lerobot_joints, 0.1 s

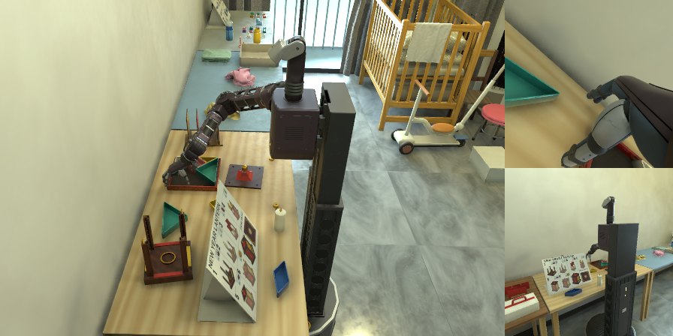R joints 63 37 -96 101 25 -60 83, 512 -82 95, 0 4 -100, 100 5 0, 81, tips 13 -9 104, 20 85 106, 5 87 105, -8 34 55, -18 33 50. Torso joints 734. Base. Camera 184 1334 1226, 0 -81 -59, -100 -2 2
{"j1.pos": 62.5, "j2.pos": 37.1, "j3.pos": -95.9, "j4.pos": 100.8, "j5.pos": 24.8, "j6.pos": -60.2, "j7.pos": 82.8, "grip.pos": 100, "thumb_x.pos": 12.5, "thumb_y.pos": -8.6, "thumb_z.pos": 103.5, "index_x.pos": 19.7, "index_y.pos": 84.6, "index_z.pos": 105.8, "middle_x.pos": 5.1, "middle_y.pos": 87.1, "middle_z.pos": 105.3, "ring_x.pos": -8.4, "ring_y.pos": 33.9, "ring_z.pos": 55.1, "little_x.pos": -18.0, "little_y.pos": 33.0, "little_z.pos": 49.7, "t1.pos": 733.9, "forward.pos": 0.0, "left.pos": 0.0, "turn_left.pos": 0.0}

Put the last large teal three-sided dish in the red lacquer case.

{"j1.pos": 64.9, "j2.pos": 30.5, "j3.pos": -98.6, "j4.pos": 97.1, "j5.pos": 28.0, "j6.pos": -54.8, "j7.pos": 73.3, "grip.pos": 100, "thumb_x.pos": 12.6, "thumb_y.pos": -9.1, "thumb_z.pos": 103.5, "index_x.pos": 19.4, "index_y.pos": 86.5, "index_z.pos": 104.8, "middle_x.pos": 5.0, "middle_y.pos": 87.7, "middle_z.pos": 104.6, "ring_x.pos": -8.4, "ring_y.pos": 33.9, "ring_z.pos": 54.8, "little_x.pos": -17.5, "little_y.pos": 33.1, "little_z.pos": 49.1, "t1.pos": 733.9, "forward.pos": 0.0, "left.pos": 0.0, "turn_left.pos": 0.0}
